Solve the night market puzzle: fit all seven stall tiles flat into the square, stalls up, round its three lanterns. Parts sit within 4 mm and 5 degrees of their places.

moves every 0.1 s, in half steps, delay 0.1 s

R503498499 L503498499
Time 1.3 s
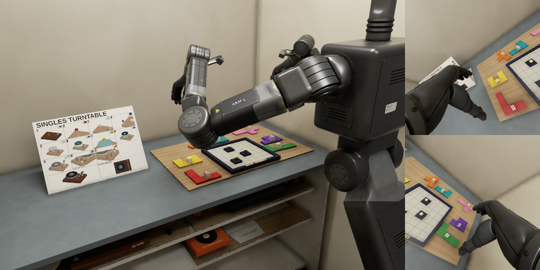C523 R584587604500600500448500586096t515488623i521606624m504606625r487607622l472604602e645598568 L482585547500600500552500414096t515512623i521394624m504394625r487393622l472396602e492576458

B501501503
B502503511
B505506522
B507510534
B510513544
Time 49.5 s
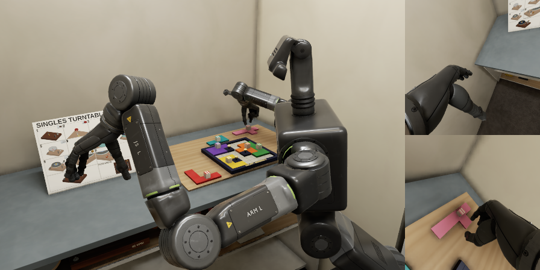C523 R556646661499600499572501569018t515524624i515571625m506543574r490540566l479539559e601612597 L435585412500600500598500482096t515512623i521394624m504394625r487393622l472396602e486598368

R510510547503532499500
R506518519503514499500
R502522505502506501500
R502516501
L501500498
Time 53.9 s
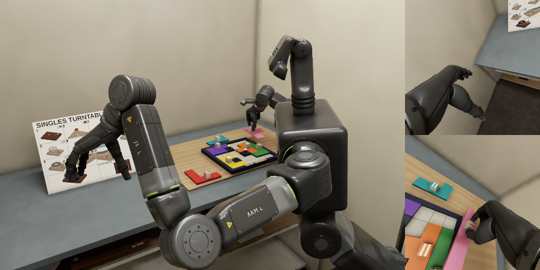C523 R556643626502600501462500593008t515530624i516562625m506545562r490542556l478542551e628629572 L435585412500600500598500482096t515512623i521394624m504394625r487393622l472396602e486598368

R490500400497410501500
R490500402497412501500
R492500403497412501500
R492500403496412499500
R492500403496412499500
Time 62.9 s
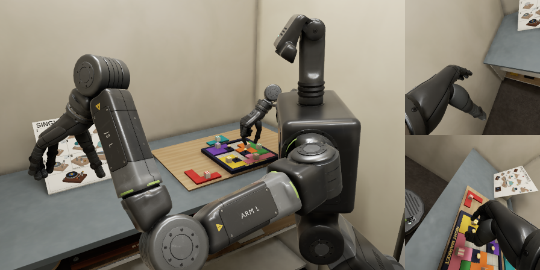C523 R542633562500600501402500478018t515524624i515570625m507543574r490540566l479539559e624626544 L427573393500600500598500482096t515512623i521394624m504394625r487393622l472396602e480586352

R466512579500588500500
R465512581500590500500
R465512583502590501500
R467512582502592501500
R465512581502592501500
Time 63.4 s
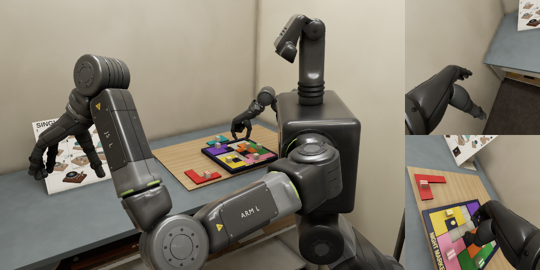C523 R534637582500600500415500553018t515524624i515570625m507543574r490540566l479539559e619627549 L427573393500600500598500482096t515512623i521394624m504394625r487393622l472396602e480586352

R465512581502590501500
R465512581503590499500
R467512582501592498500
R467510582500592500500
R465510583502592501500
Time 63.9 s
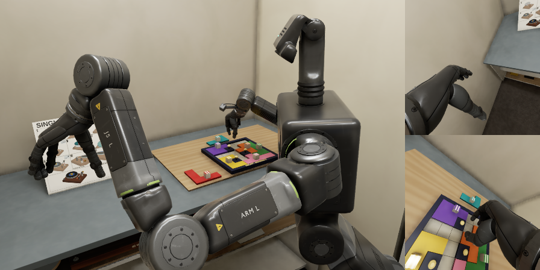C523 R527640601501600499471501596018t515524624i515570625m507543574r490540566l479539559e606625560 L427573394500600500598500482096t515512623i521394624m504394625r487393622l472396602e480586352

R465512581503590499500
R468512580503590499500
R469510578502588501500e401454548
R471508570502580501500e411442544
R476506564502570501500e417446533
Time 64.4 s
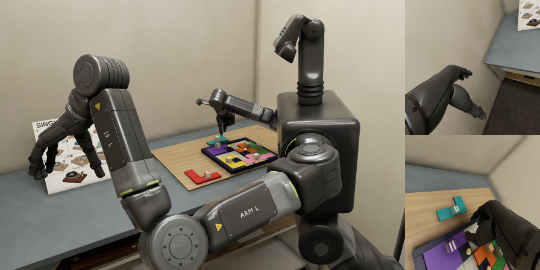C523 R518643621501600500547500588018t515524624i515570625m507543574r490540566l479539559e581617575 L427573394500600500598500482096t515512623i521394624m504394625r487393622l472396602e480586352

R479508556500564500500e415454522
R478508552499562502500e410460511
R482508549502556501500e412470501
R486514531502538501500
R493520514502518501500
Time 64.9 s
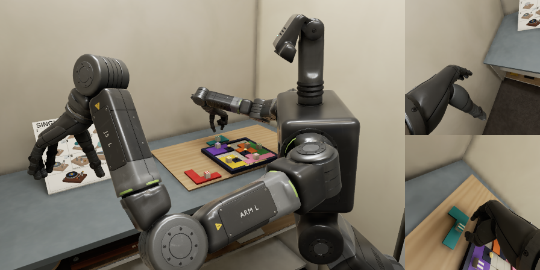C523 R513646635501600500586500552018t515524624i515570625m507543574r490540566l479539559e559606580 L427573394500600500598500482096t515512623i521394624m504394625r487393622l472396602e480586352

R499522504502506501500
R502518501
hold
hold
hold
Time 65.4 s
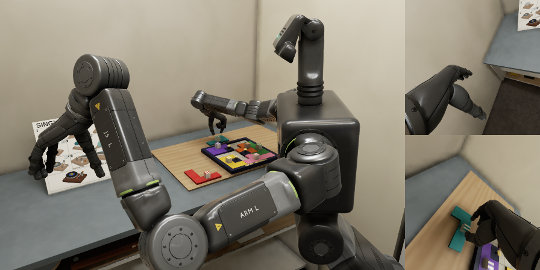C523 R512651637500600500588500548018t515524624i515570625m507543574r490540566l479539559e554607578 L427573394500600500598500482096t515512623i521394624m504394625r487393622l472396602e480586352

R501498496
hold
R501506496
R503516497
R503528497t500501500i500499500
R503530497t500499500i500501500
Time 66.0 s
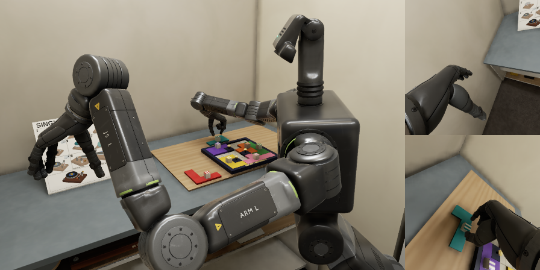C523 R512654636500600500588500548018t515524624i515570625m507543574r490540566l479539559e554608578 L427573394500600500598500482096t515512623i521394624m504394625r487393622l472396602e480586352

R501524498t500503500i500496500
R501514498
R501504498
Rt500503500i500496500
Ri500496500
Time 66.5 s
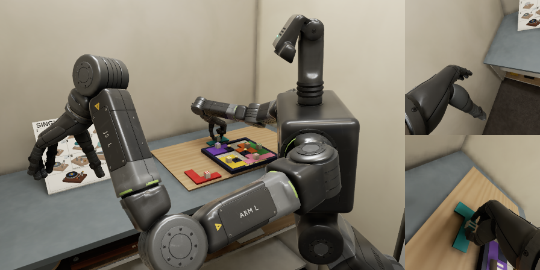C523 R512659636500600500588500548013t515526624i515566625m507543574r490540566l479539559e553610577 L427573394500600500598499482096t515512623i521394624m504394625r487393622l472396602e480586352

R501498498t500502500i500496500
Rt500503500i500496500
Rt500500501i500499499
Rt500505499i501494498m500500498r500500499
Rt501511497i502489497m500500497r500500497l500500497
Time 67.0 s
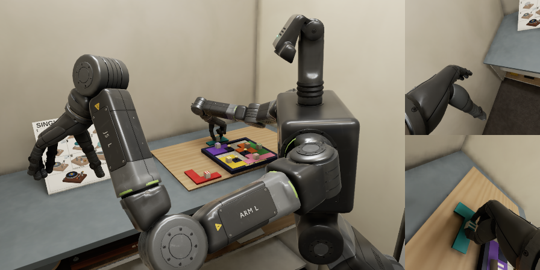C523 R512659636500600500588500548010t515528625i515563625m507543574r490540566l479539559e553610577 L427573394500600500598500482096t515512623i521394624m504394625r487393622l472396602e480586352

R503496497t501514496i502488496m500500497
R504496495t501514496i502487496m500500497r500500497
R504494495m500500497r500500497l501501498
Rm500500497l501501498
Rm500500497r500500497l501501498
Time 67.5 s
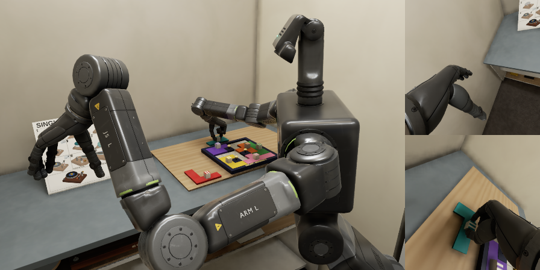C523 R513659636500600500588500548008t515530624i516561625m507543569r490540561l479540555e554610577 L427573394500600500598499482096t515512623i521394624m504394625r487393622l472396602e480586352

Rm500500497l500500498
Rm500500497r500501497l500500498
R501492498
R503476499m500500497r500501498l500501498
R503456499
